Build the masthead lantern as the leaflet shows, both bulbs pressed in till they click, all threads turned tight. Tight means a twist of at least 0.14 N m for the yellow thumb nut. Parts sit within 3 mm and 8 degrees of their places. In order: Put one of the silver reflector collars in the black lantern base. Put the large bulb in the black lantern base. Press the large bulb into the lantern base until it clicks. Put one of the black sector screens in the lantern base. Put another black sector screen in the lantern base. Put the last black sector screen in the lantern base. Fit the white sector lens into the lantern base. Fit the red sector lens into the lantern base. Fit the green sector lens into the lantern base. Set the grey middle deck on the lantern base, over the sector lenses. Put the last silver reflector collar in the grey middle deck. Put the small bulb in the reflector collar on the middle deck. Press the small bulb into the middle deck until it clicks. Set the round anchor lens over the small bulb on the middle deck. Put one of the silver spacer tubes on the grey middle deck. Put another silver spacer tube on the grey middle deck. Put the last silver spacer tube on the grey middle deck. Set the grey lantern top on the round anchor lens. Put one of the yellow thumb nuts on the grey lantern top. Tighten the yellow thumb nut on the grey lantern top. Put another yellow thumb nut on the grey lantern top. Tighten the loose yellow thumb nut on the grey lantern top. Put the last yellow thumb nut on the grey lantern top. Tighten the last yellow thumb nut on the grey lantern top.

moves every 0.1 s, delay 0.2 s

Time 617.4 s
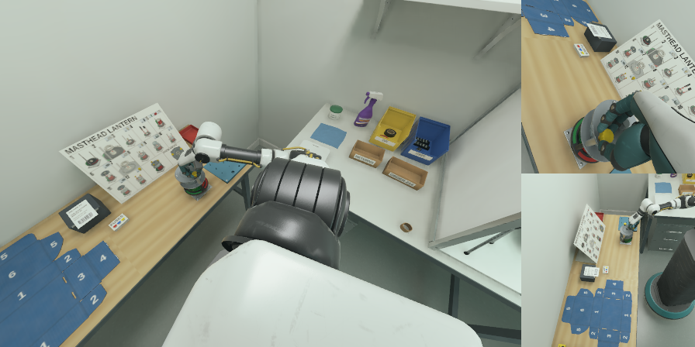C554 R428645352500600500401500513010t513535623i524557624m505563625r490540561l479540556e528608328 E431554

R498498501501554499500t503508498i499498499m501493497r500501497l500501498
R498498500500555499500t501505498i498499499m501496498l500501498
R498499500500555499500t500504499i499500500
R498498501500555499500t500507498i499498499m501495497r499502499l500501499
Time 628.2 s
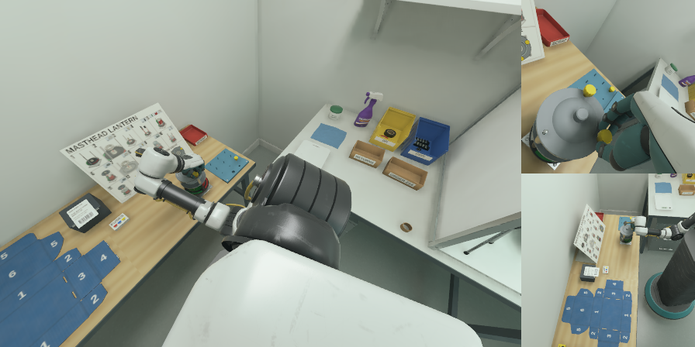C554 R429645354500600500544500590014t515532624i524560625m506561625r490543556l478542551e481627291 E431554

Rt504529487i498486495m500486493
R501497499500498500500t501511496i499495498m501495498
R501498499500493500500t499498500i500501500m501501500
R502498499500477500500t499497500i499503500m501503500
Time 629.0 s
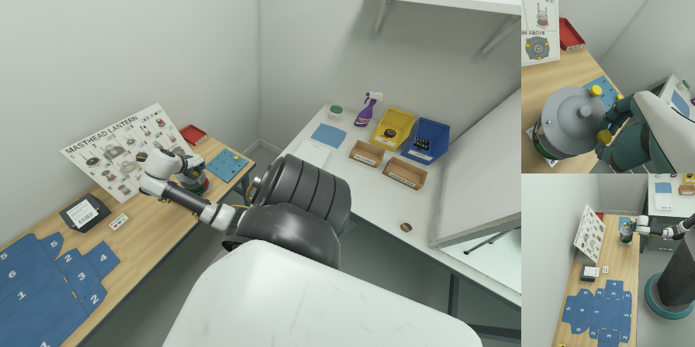C554 R429645354500600500518500598019t515529624i524563625m505563625r490543556l478542551e488629291 E431554

R500499500500445500500
R499498499500445500500
R498498498499445501500t500501499
R498499498499445500500
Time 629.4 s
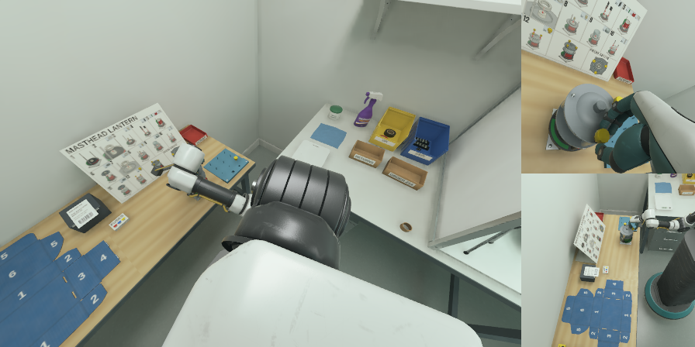C554 R429645354501600501447500585020t515529624i524563625m505563625r490543556l478542551e509628302 E431554

R498499498499445500500
R498498498499448500500
R498498498499451501500t500500501i501499500
R498498499499452501500
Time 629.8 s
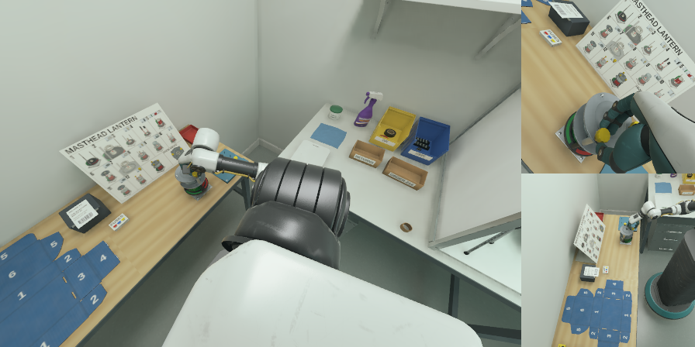C554 R428645354501600501403501526019t515530623i524564625m505563625r490543556l478542551e526612325 E431554

R498498499499452500500i500499500
R499498498499451500500
R500498497499449500500
R501498497499454500500
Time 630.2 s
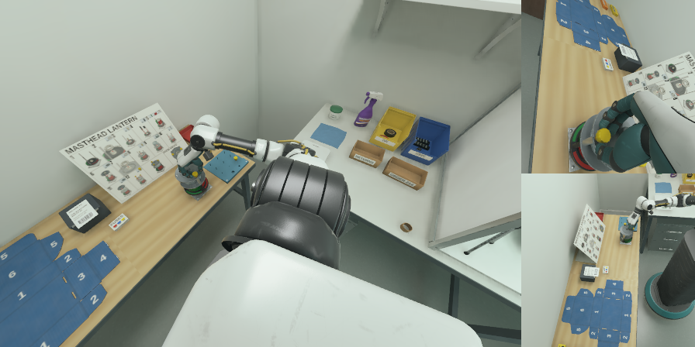C554 R428645354501600501408501461019t515529624i524564625m505563625r490543556l478542551e522603334 E431554

R500498497499472500500
R500498498500490500500
Rt500501499
hold
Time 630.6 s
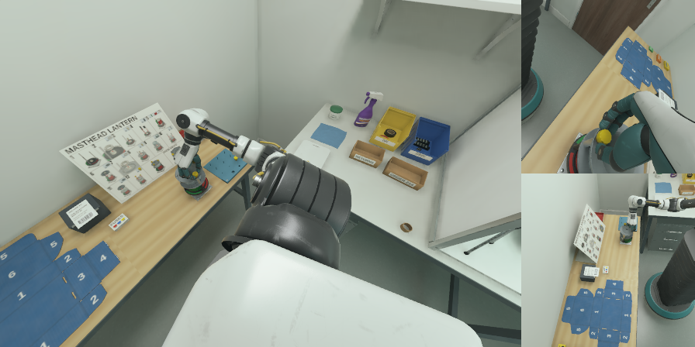C554 R428645353500600500445500417019t515529624i524563625m505563625r490543556l478542551e505606333 E431554

Rt500499500i500498501m501498501r500498507l501498506
R500498498500502500500t501509498i499497499m501497499r500497510l501497508
R500499498500506500500t503527491i498488496m500488495r500499506l501498505
R501499498500522500500t506544477i497479491m499480489r500501499l500500499
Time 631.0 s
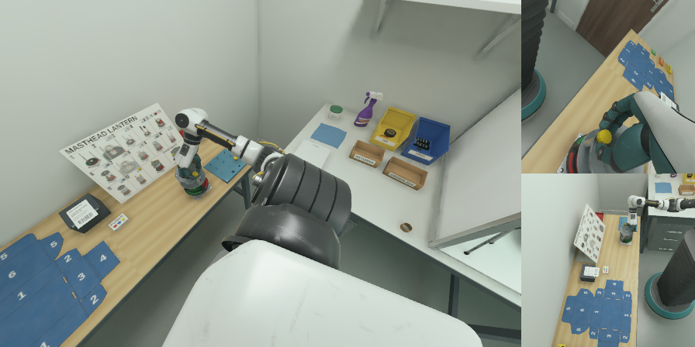C554 R428645353500600500446500416019t515529624i524563625m506563625r490542558l478541552e505606333 E431554

R502499497500540500500t508549469i496476488m498477486r500500497
R502498496500548500500t508547470i495478489m497478487r500500497l501501498
R501498496500549500500t509545473i494480491m496478488r500500497l501501498
R500498496500548501500t509538480i495483493m497481491l500501498
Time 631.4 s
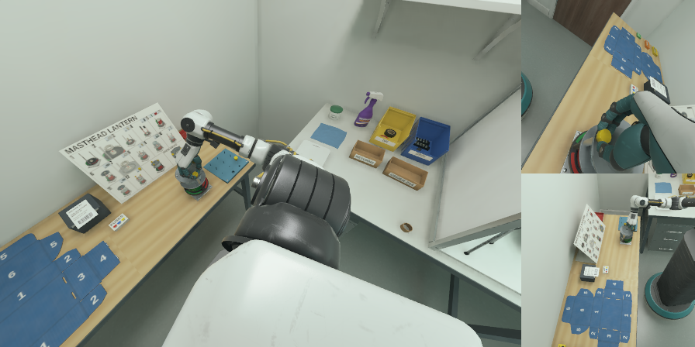C554 R429645353500600500425501434012t514533623i526558624m509561624r490541562l479540555e515604334 E431554

R499498496500548501500t508532486i496486495m500484493r500501497l500500498
R498498496500548501500t508524491i497489496m503490496l500500498
R497499497500551500500t506517494i498492497m503493497r500501497l500501498
R497499497500553500500t505512496i498494498m501495498
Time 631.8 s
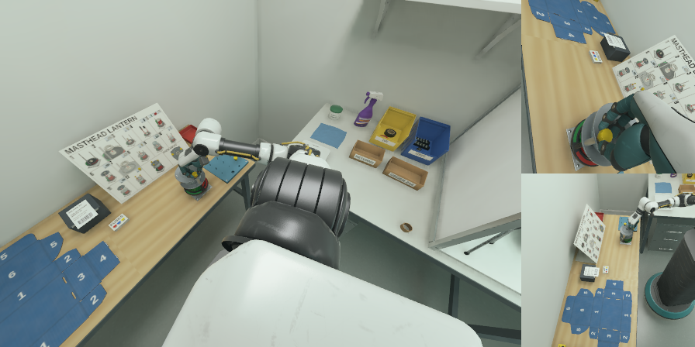C554 R428645353500600500400500495011t513534623i524560625m503559624r490541559l479541553e528604331 E431554

R497499497501555500500t504509498i498496499m500497499r499501499
R497499497501555500500t504509498
R497499498500555500500t505513496i498493498m500495498
R497499499500555500500t505517494i498491497m500493497
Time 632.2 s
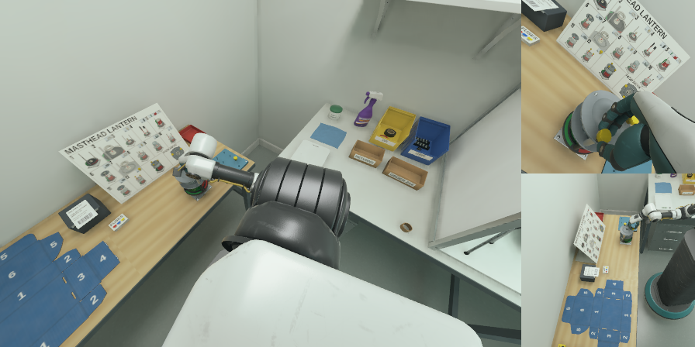C554 R428645353500600500421500561013t514532624i524561625m506560625r490542556l478542551e518622312 E431554

R497499499500556500500t505518494i498490497
R497499499500555499500t505521493i498489496m500492497
R499499500500555499500t505521492m501491496
R500499500501549499500m501492496
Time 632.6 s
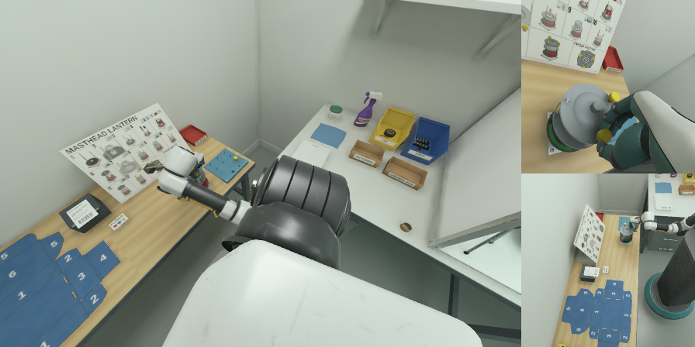C554 R428645353499600500483500599013t514533624i524561625m505560625r490543556l478542551e496630293 E431554

R500498500501530499500t505519493
hold
R500498500500503500500
Rt505518493i497490496m500493497
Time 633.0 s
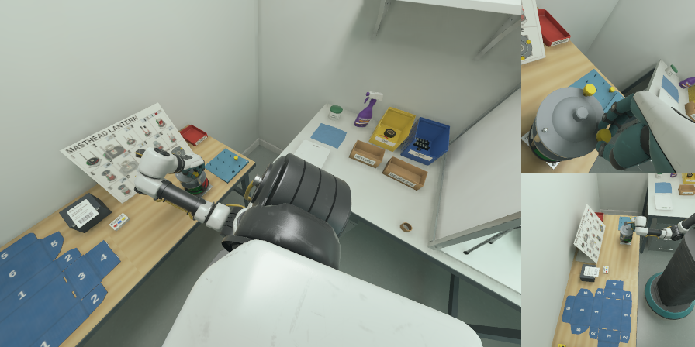C554 R429645354500600500543500590012t515533624i525561625m506560624r490543556l478542551e481627291 E431554

hold
Rt504517495i497491497m500494498
R499498499500498500500t501508498i499496499m500498499
R500498499500494500500t499500500i501500500m500501500
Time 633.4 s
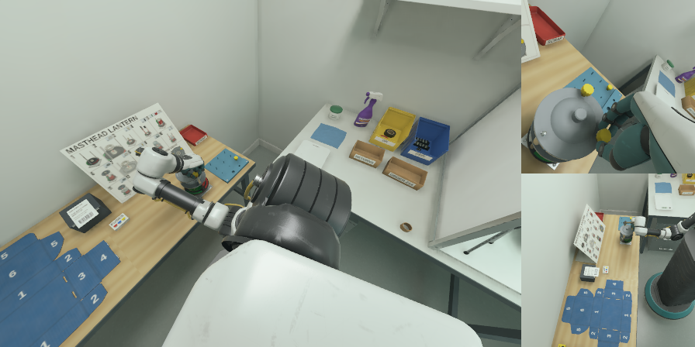C554 R429645354500600500546500589013t515533624i524561625m506560624r490543556l478542551e480626291 E431554

R501499500500480500500t500497500i501502500m500503500
R502499500500462500500t500497500i500503500m500503500
R502499500500450500500
R502498500501446500500
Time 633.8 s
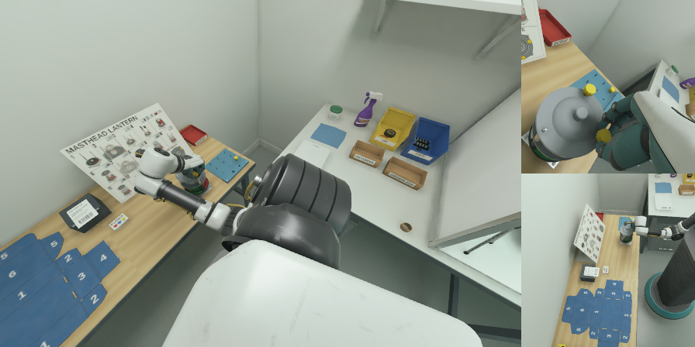C554 R429645354500600500535500593017t515530624i525562625m505561625r490543556l478542551e483627291 E431554

R501498500501446500500
R500498499500445500500
R499498499500445500500
R498498499500445501500m500501500r500500501l500500501
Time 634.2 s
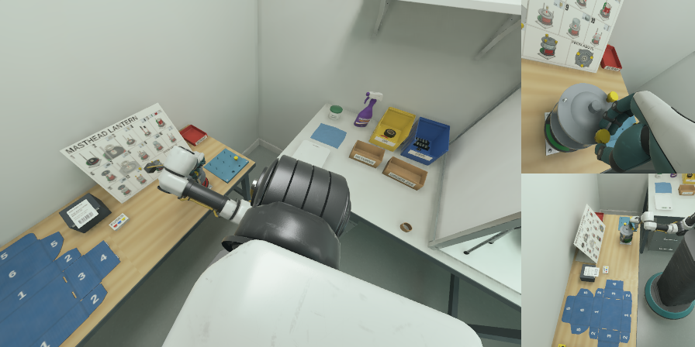C554 R429645354501600500466500594021t515528624i525565625m505563625r490543556l478542551e502630297 E431554

R498499499499445501500m501502500r500499502l500500503
R499499498499446500500
R499498498499448500500t500499500r500500502l500500502
R498498499499451500500i499501500r500500502l501498504
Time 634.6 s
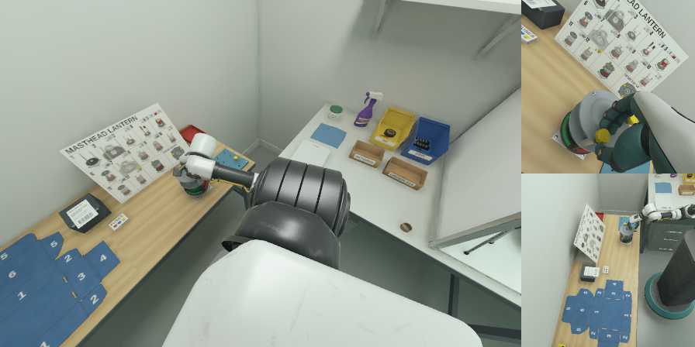C554 R428645354501600501411500546021t515529624i525565625m506564625r490542557l478541552e523617318 E431554

R498498500499453501500r501497504l501499503
R498498499499453501500m500501501r501497504
R499498499499452500500r500499503l500500502
R499498498499450500500r500500502
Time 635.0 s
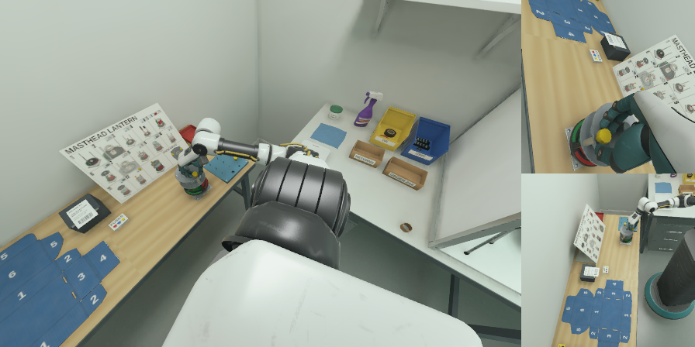C554 R428645354501600501402501478023t515528624i524566625m506565625r490541561l478540556e525604333 E431554

R500498497500451500500r500500502
R500498497500468500500r500500502l500500501
R500498498500487500500r500501502l501499501
hold
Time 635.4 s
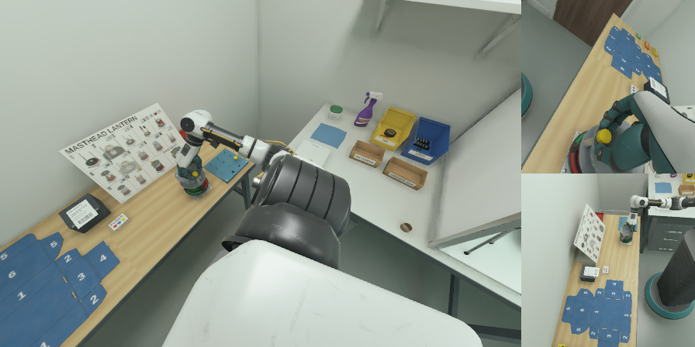C554 R428645353500600500437500423023t515528624i524566625m506566626r490539564l478540558e508606334 E431554

hold
R501498499
Ri500499500m500498500
R500498499500502500500t500504500i500495500m500495500
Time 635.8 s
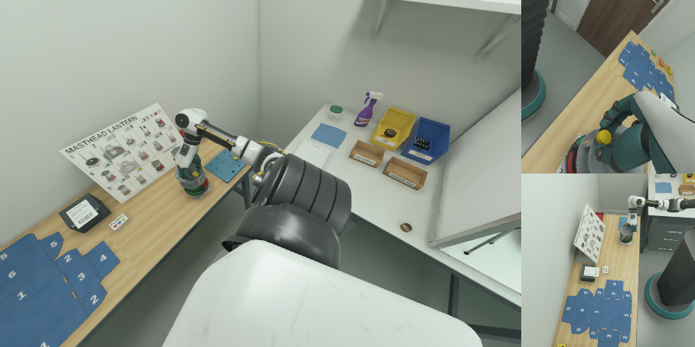C554 R428645353500600500446500416024t515527624i524566625m506566626r491540566l479539559e505606333 E431554

R500498499500505500500m500495500
R501499498500518499500t500504500
R502499497500536499500t501512497i499495498m500495497r500500499
R502499497500547500500t503531486i498486494m499486492r500500497l500500498
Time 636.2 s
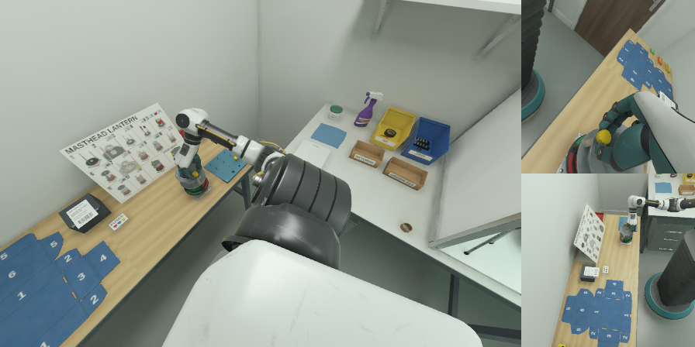C554 R428645353500600500444500417018t516529624i524562625m506562626r491540566l479539559e506606333 E431554

R502498497501549501500t507544475i497479490m498478488
R500498496501548501500t507540478i497481491m499479489r500500497l501500497
R499498496500548501500t508539479i495480491m498477488r500500497
R498497496500548501500t508534483i495485494m499480490l501501498
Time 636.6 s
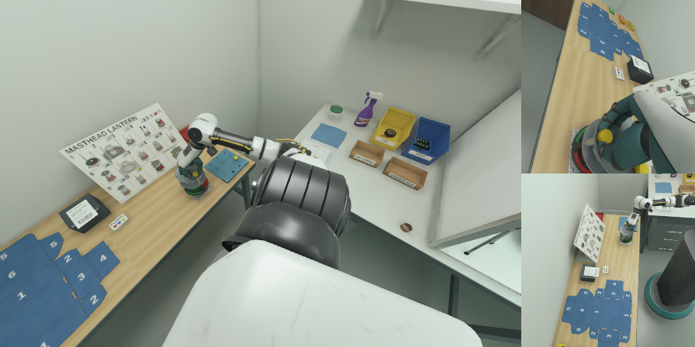C554 R429646353501600500409501460012t513534623i525560624m507561625r491540564l479539558e523603334 E431554

R497497498501550500500t506528487i497488496m503485493r499500497l500500498
R497498499501553500500t505524490i498489496m503487494l500500498
R498498499501554500500t504520492i498491497m503488495r500500497l500500498
R498498499500555500500t503517494i498492497m502490496r500501497l500501498
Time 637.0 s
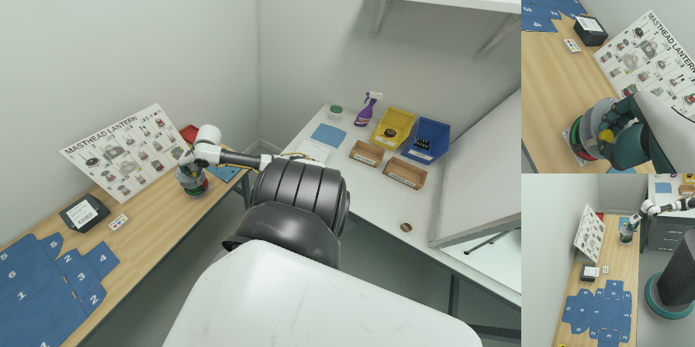C554 R428645352500600500403500524011t515534623i524559624m503560625r490540561l479540555e527611324 E431554

R498498499500555500500t502514496i498493498m501491497l500501498
R498498499500556499500t501511497i498495499m500493497
R498498499500555499500t501510497i498496499r500501499l500501499
R499498500500554499500t501509497m500494497
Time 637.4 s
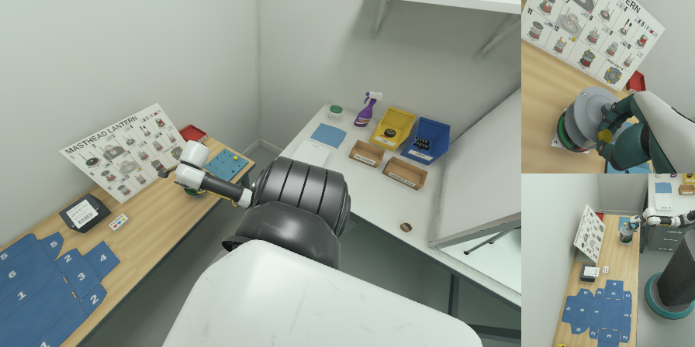C554 R428645353499600500445500583013t515533624i524559625m506561625r490540557l479540552e509628301 E431554

R500498500501554499500t502509497r500502499l500501499
R501498499501552499500t502514496i498494498m500491496
R502498498500535499500t503520493i498492497m500489495
R502498498500515499500t503524491i498489496m500487494r499501500
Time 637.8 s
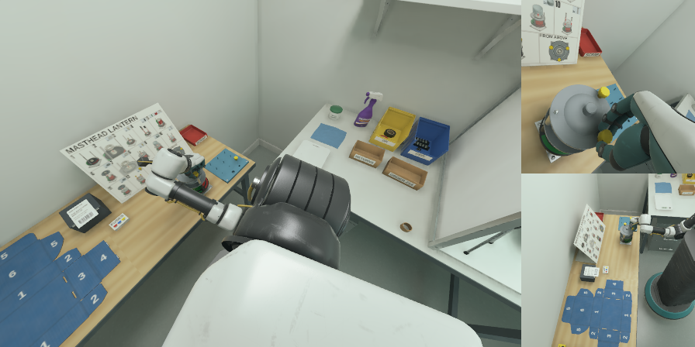C554 R428645354499600500516500599013t515532624i524559625m505561625r490542556l478542551e488629291 E431554

Rt502516494i498492497m501490495
Rt501517494
Rt501519493i498491497m500489495
R501498499500498500500t500510497i499495499m500494498
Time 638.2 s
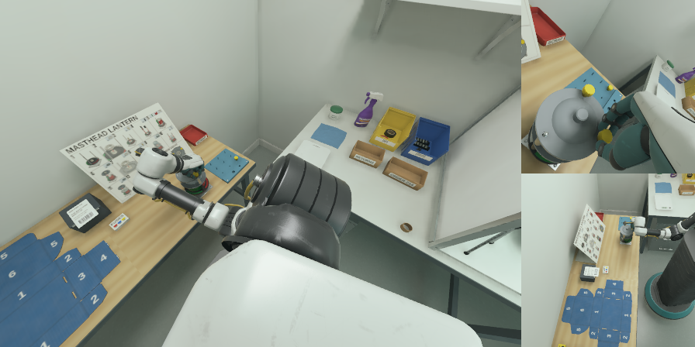C554 R429645353500600500546500589012t516533624i524559625m505561625r490543556l478542551e481626291 E431554

R501498499500495500500t500501500i500499500m499500500
R502498499500483500500t500498500i500502500m500502500
R503499499500466500500t500497500i500504500m500504500
R503499499500452500500
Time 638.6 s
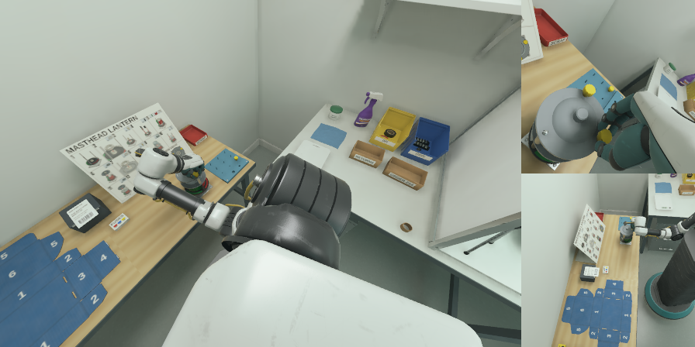C554 R429645354500600500541500591015t517531624i525560625m505561625r490543556l478542551e481627291 E431554

R502498499500446500500
R500497500500445500500
R499498500500445500500
R498498499500445500500
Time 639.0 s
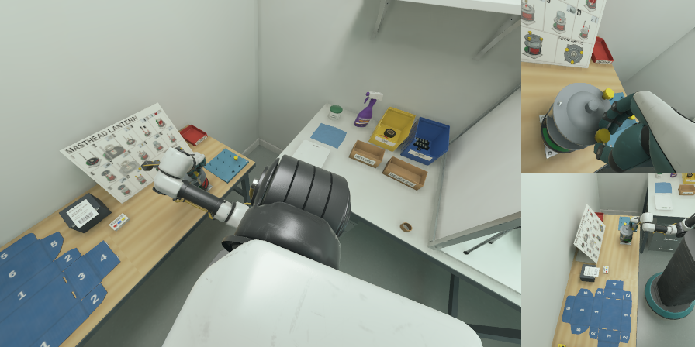C554 R429645354500600500479500598021t517529624i525564625m505565625r490543556l478542551e496630293 E431554

R498498498500445501500
R498498498499445501500
R499498498499445500500
R498498498499447500500t499501500i499501500r500499501l500499501
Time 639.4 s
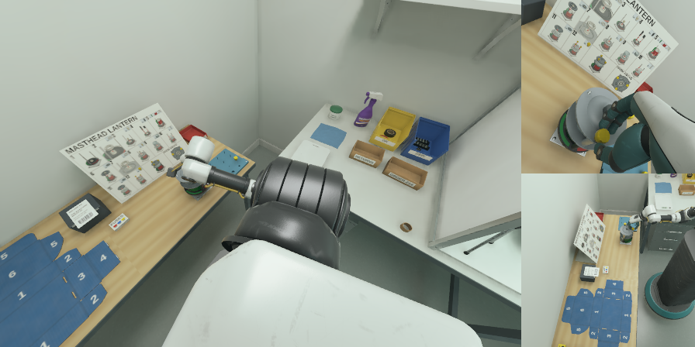C554 R429646354501600501418500557021t517529624i525564625m505565625r490543556l478542551e518623311 E431554

R498498498499450501500
R497498498499451501500
R498498498499451501500
R498498498499450501500r500500501l501500501
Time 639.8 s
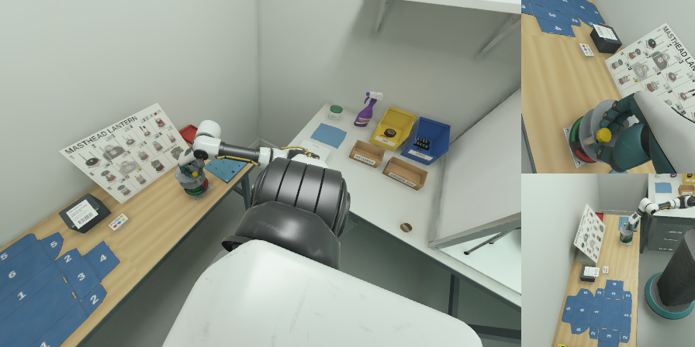C554 R428646354501600501400501490021t516529624i524565625m505565625r490542557l478541552e527606330 E431554

R499498498499449501500t500499500m500501500r500499504l500500503
R500497497499450500500t499499500m501501500l501499503
R500497497500466500500r500500503
R500498497500485500500i500501500r500500503l500500502
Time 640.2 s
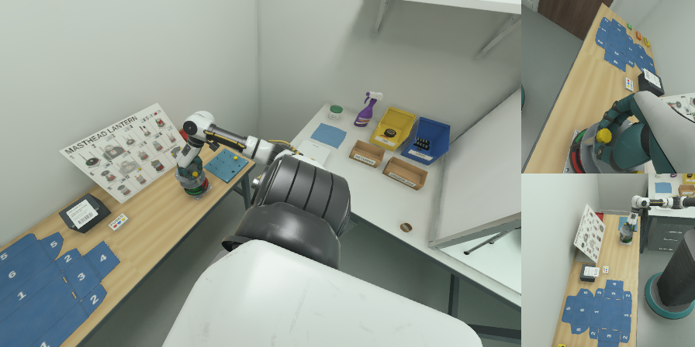C554 R428646353500600500429500429021t516529624i524565625m506565625r490541560l478541554e514605334 E431554

Rl500500502
Rr500500502
Rr500500502l501500502
R500498499500502500500t500504500i500495500m500495500r500499503l501499503
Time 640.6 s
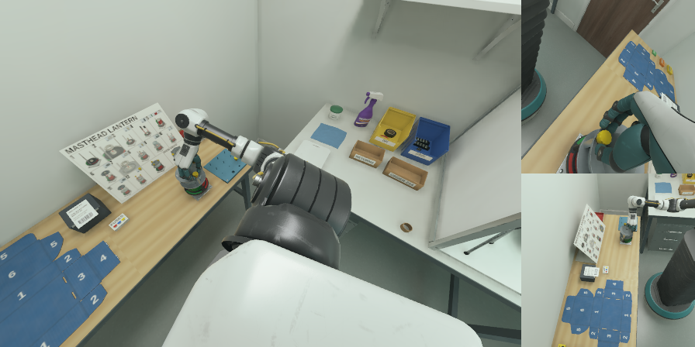C554 R428645353500600500446500416023t515528624i524566625m506566625r490541563l478540556e505606333 E431554

R499498499500505500500
R500498499500516500500t499500500i499500500m500499500
R502499498501534500500t501513496i499496498m500496497r500500499l500500499
R502499497501547500500t503528489i498489495m499489494r500500497l500500498
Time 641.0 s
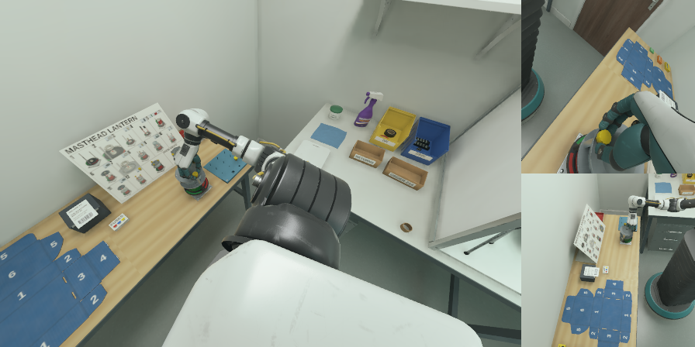C554 R428645353500600500442500419018t515529625i524562625m506562625r490540566l479539559e506606333 E431554

R502498496500550500500t506541479i497480492m499481490l501500497
R500498496500548501500t509547471i497476489m498476487r500500497
R499498496500548501500i497476489m498476486r500500497l501501497
R499498496500547501500t509545472m496476487r500500497
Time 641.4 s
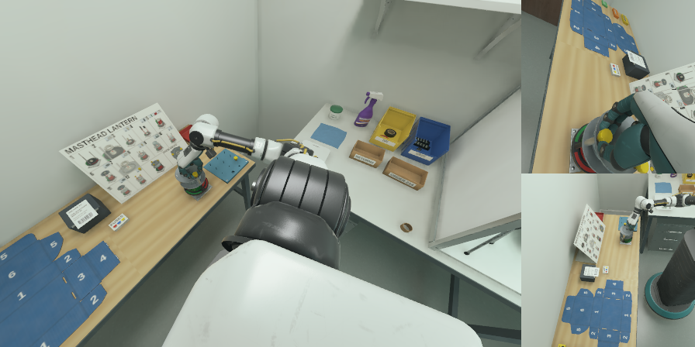C554 R429646353501600500406501466013t513534623i522561624m508562624r490540563l479539557e522603334 E431554

R498498497500550501500t508542476i500477490m499479489r500500497l500500498
R498498497500553500500t507537480i500479492m500482491r500501497l500500498
R498497498501555500500t506533484i502482493m499484492l500500498
R498498498501555500500t503529487i501483494m500486494r500501498l500501498
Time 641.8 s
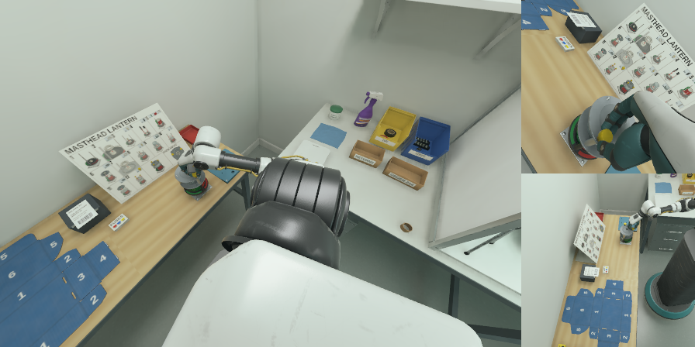C554 R428646352500600500405500531013t515534623i518562625m505560624r490540560l479540554e527611325 E431554

R497498498500555500500t503525490i497489496m499488495r500501498
R497498499500555499500t502519493i498492497m500491496l500501499
R498498499500555499500t503516495i499493498m500492497r500501499l500501499
R498498499500555499500t503515495i499494498l500501499
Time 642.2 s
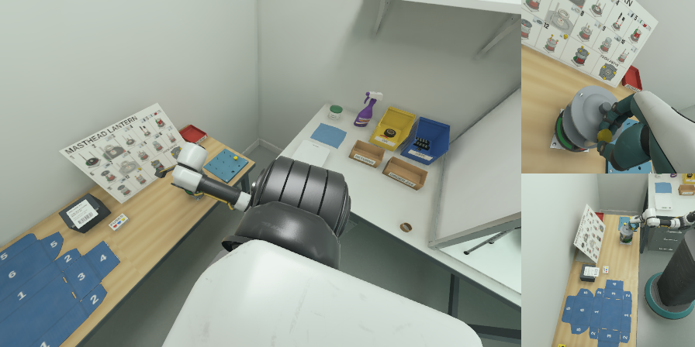C554 R428645353499600500452500588013t514533623i523561625m506561625r490541557l478541552e509628302 E431554

R499498499500555499500r499501499
R500498499501553499500t503518493i498492497m499490495
R501498499501536499500t504524491i498489496m499487494
R501497499500517499500t504528488i498487495m499486493
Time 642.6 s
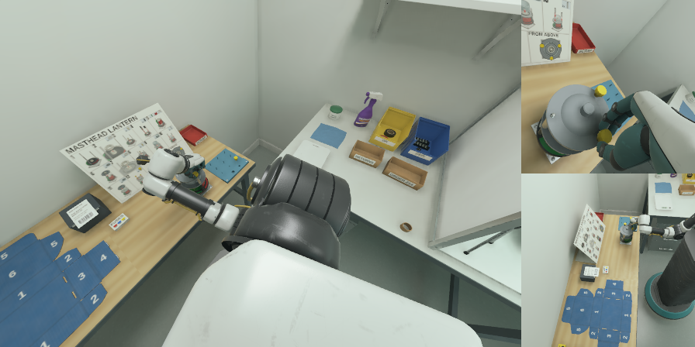C554 R428646353499600500524501597014t514533624i524561625m506561625r490542556l478542551e488629291 E431554

Rt505533485i497484494m500484492
hold
Rm499483492r500501500
R500498498500498500500t502519493i499491497m499491496
